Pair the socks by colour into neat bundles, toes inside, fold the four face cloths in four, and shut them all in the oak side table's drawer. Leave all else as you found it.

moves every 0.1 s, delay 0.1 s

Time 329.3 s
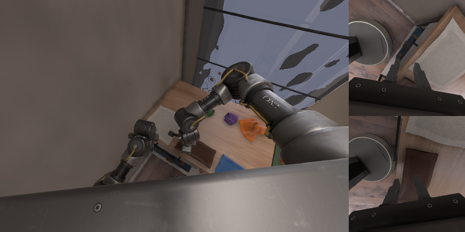C557 R514677310502600509515491598035e555577335 L466677318501600509514491599033e428643249 E494557

R499526500e500525499 L499526500e501523499
R500521500e500522500 L500521500e500522500
R500514499e500516501 L501514500e499519502
hold
hold
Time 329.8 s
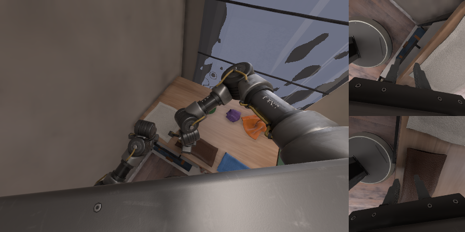C557 R514676310502600509515491599035e555575335 L466676317501600509514491599033e428642249 E494557

hold
hold
hold
R499500505500501500500 L499500506500501500500
R496500511499503500500 L498500514499503501500
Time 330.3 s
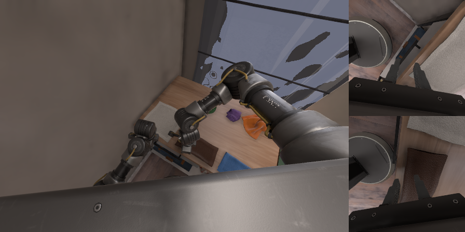C557 R514676310502600509515491598035e555575335 L466676318501600508515491599033e428642249 E494557

R493500519499506501500 L497500526499506501500
R491501525498508501500 L497501536499508502500
R489501531498510501500 L496501546499509502500
R487501536498511501500 L496501552499511503500
R486501538498511501500e495495501 L495500554499512503500
